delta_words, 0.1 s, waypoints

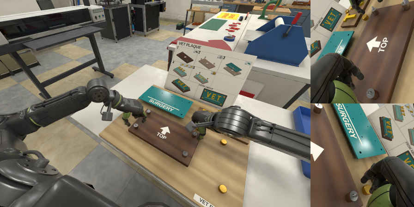R 174 459 302, 1 100 1, -12 -1 99, 33, tips 15 14 124, 15 79 125, 6 44 74, -10 40 66, -21 39 59. L -86 459 347, 0 100 0, -95 0 -30, 32, tips 15 -14 124, 15 -79 126, 6 -43 74, -10 -40 66, -21 -39 59. Base. Camera 531, 0 70 71, 100 0 0

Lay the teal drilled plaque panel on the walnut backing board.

R up 40 away 30 tipaway 2 cw 8 tipleft 6 close 1t500499500i501500500m500500499r500500499l501500499 L up 40 away 60 tipnear 4 ccw 8 tipright 3 open 1t501500500i501500500m500500500r500500500l500501501 B500500501
